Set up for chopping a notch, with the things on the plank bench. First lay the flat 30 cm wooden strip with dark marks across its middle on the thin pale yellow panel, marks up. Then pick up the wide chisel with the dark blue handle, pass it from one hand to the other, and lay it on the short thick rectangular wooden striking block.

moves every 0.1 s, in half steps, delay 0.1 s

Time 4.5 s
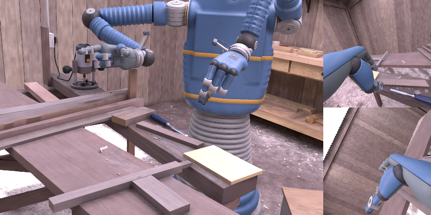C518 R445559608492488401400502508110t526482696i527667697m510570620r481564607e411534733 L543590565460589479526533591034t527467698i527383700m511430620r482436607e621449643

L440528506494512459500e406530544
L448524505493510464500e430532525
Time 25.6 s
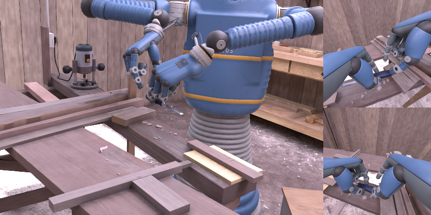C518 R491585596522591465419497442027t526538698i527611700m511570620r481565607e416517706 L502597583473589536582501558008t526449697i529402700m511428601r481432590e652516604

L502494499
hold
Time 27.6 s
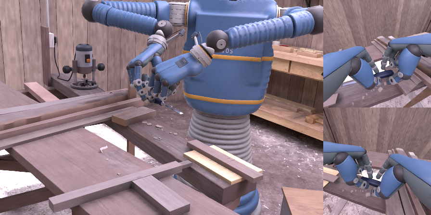C518 R495597593523591465418498443027t526538698i527611700m511570620r481565607e419522699 L502596582472589535581502558008t526449697i529402700m511428601r481432590e652516604

hold
Rt500506500i500494500
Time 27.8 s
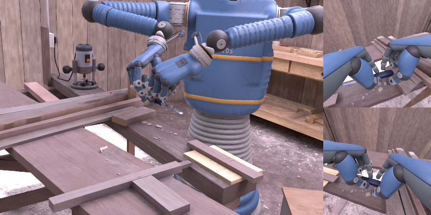C518 R495597593523591465418498443027t526538698i527611700m511570620r481565607e419522699 L502596582472589535581502558008t526449697i529402700m511428601r481432590e652516604

Rt500507500
Ri500493500
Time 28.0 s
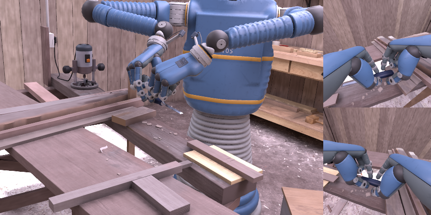C518 R495597593523591465418498443023t526541698i528609700m511570620r481565607e419522699 L502596582472589535581502558008t526449697i529402700m511428601r481432590e652516604

Rt500505500i501493500
Rt500505500i501493500
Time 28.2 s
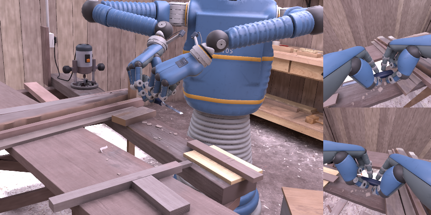C518 R495597592523591465418498443017t526545698i528605700m511570620r481565607e419522699 L502596582472589535581502558008t526449697i529402700m511428601r481432590e652516604

Rt500505500i501493500 Lt504479494
Rt501504499i501495499
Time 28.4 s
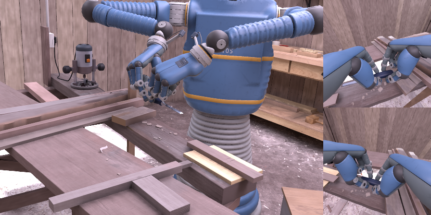C518 R495597592523591465418498443013t526547699i528602701m511570620r481565607e419522699 L502596582472589535581502558008t526449697i529402700m511428601r481432590e652516604

Rt501512496i502487496m500500496r500500496
Rt502521494i503479493m500499495r500500495
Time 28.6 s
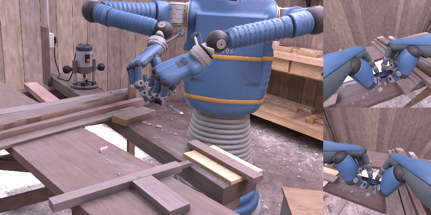C518 R494597592523591465418498443013t526547699i529601701m511570619r481565607e419522699 L502596582472589535581502558008t527449698i529402699m511428601r481432590e652516604

Rt502524493i503477492m500499495r500500495
Rt503524493i504476492m500500495r500500495
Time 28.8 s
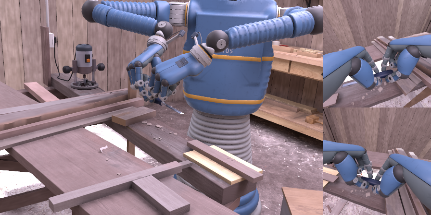C518 R494597592523591465418498443011t526548698i529600700m511570616r481565603e419522699 L502596582472589535581502558008t527449698i529402699m511428601r481432590e652516604

Rm500500495r500500495
Rm500500495r500501495
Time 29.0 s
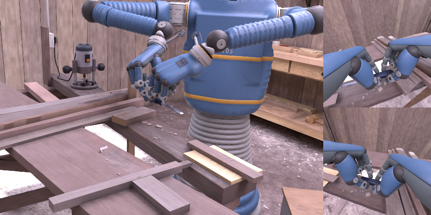C518 R494597592523591465418498443011t526548698i529600700m511570613r481565600e419522699 L502596582472589535581502558008t527450698i529402699m511428601r481432590e652516604

Rt502524493m500500495r500501496
Rm500500495r500501496
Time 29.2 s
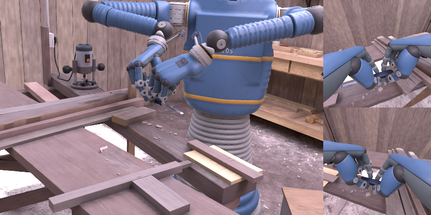C518 R494597592523591465418498443010t526548698i529600700m511570610r481566596e419522699 L502596582472589535581502558008t527450698i529402699m511428601r481432590e652516604

Rm500500495r500501496
Rm500500495r500501496 Lt503484496i503515496
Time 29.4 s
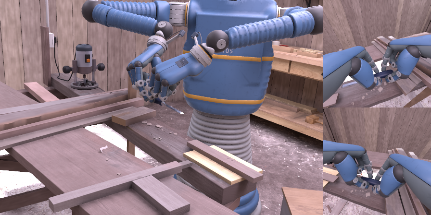C518 R494597592523591465418498443010t526548698i529600700m511570606r481566594e419522699 L502596582472589535581502558008t527450698i529402699m511428601r481432590e652516604

Lt501494499i501505499
Rt503524493m500502497r500502498 Lt500501500i500499500
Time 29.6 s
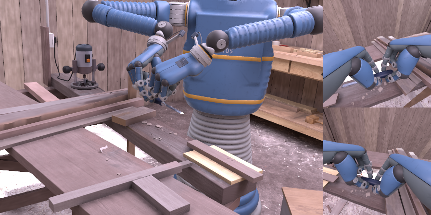C518 R494597592523591465418498443010t526548698i529600700m511570603r481567591e419522699 L502596582472589535581502558009t527450698i529402700m511428601r481432590e652516604

L502496504t500502500i499498500
Lt500503500i499497500
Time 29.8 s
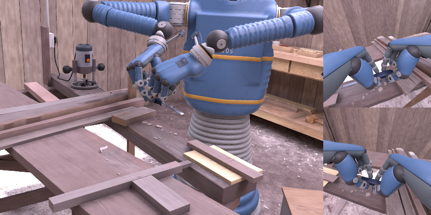C518 R494597592523591465418498443011t526548698i529600700m511571602r481568590e419522699 L502596582472589535581502558011t527452698i529401700m511428601r481432590e652516604

Lt500503500i499496500
Lt500509500i499491500m500502508r500502507
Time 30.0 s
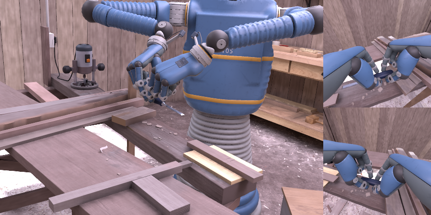C518 R495597592523591465418498443011t526548698i529599700m511572601r481569590e419522698 L502596582472589535581502558014t527454698i528399700m511428601r481432590e652516604

Lt500507500i499492500m500501506r500502508
Li499494500m499501512r501502508
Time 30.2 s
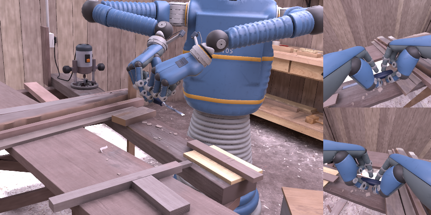C518 R495597592523591465418498443011t526548698i529599700m511572601r481569590e419522698 L502596582472589535581502558020t526458698i528394700m511430605r481433594e652516604

Lm499500507r501501509
Li500499500m500499507r500501508
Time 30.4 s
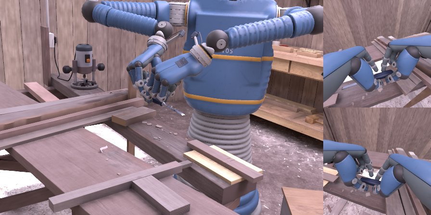C518 R495597592523591465418498443011t526548698i529599700m511572601r481569590e419522698 L502596582472589535581502558024t526460698i527390700m511430611r481434599e652516604

Lm500500504r500501506
L504492500m500500504
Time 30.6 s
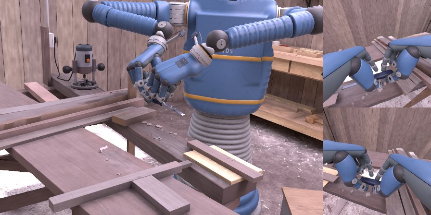C518 R495597592523591465418498443011t526548698i529599700m511572601r481569590e419522698 L502596582472589535581502558025t526461698i528390700m511430614r481435605e652516604

L510474493m500500503
L518450481m500500503r500500501
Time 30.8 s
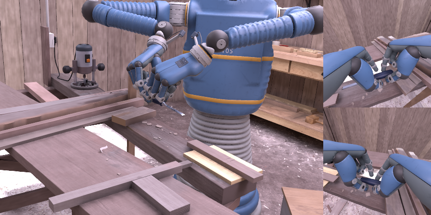C518 R495597592523591465418498443011t526548698i529599700m511572601r481569590e419522698 L502596582472589535581502558025t526461698i528389700m511430617r482435606e652516604

L536430463498498501500
R503496503498502501500 L554422447494494502500
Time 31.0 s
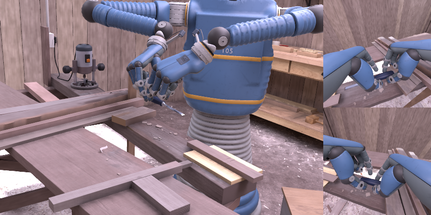C518 R494597592523591465418498443011t526548698i529599700m511572601r481569590e419522698 L504590579472589535581503559025t526461698i528389700m511430619r482435606e654513604

R502496510500508500500 L574438429489490505500
R501496517500516500500 L589456417483484507500
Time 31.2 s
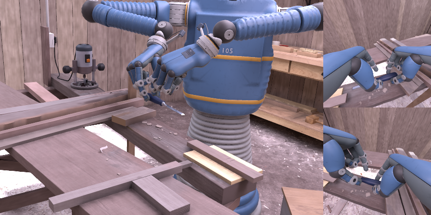C518 R494597592522591464418498443011t526548698i529599700m511572601r481569590e419522698 L508586575471590533580504560025t526461698i528389700m511430619r482435607e656512604

R501496528500528500500 L598474408479482507500e577474502
R500496535500536500500e522512454 L601482410479480507500e576476505
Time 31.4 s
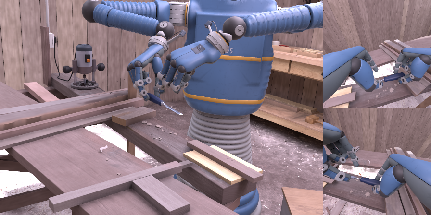C518 R494597594521591463415498447011t526548698i529599700m511572601r481569590e419522697 L515582567467591526577509563025t526461698i528389700m511430619r482435607e664509604

R500498541500542500500 L596482414479482507500e569474508
R497500545503546501500t505524493 L589486419481482506500
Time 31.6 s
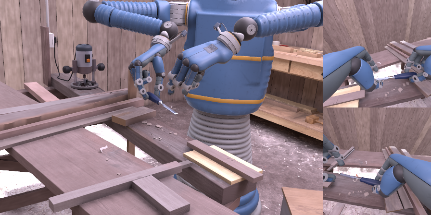C518 R494596597517590461410498457011t526548698i529599700m511572601r481569590e421522694 L523581558464591518573515567025t526461698i528389700m511430619r482435607e671505605

R497500545503546501500 L578488428484484504500
R499498544503548501500 L566488440486486504500
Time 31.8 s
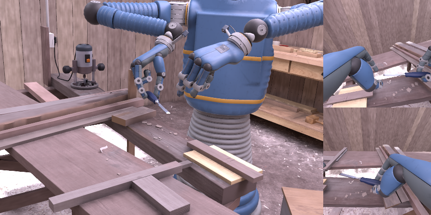C518 R493597601510590458404499473011t526548698i529599700m511572601r481569590e424524687 L532580549460591510568522570025t526461698i528389700m511430619r482435607e680501606

R499500544503548501500e545462427 L553490456490490502500e515500500
R500500546503548501500e550440424 L539492470492494501500e516504502
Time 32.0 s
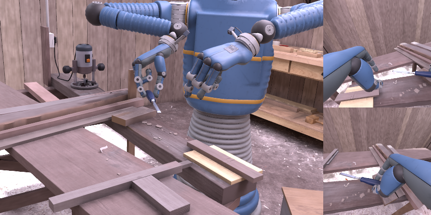C518 R492597604506590457401499483011t526548698i529599700m511572601r481569590e426524685 L536579545459591506565524572025t526461698i528389700m511430619r482435607e682501607

R497498545503548501500e552424428 L523492484494496502500e506508499
R497498545505548502500e553434436 Le501508497
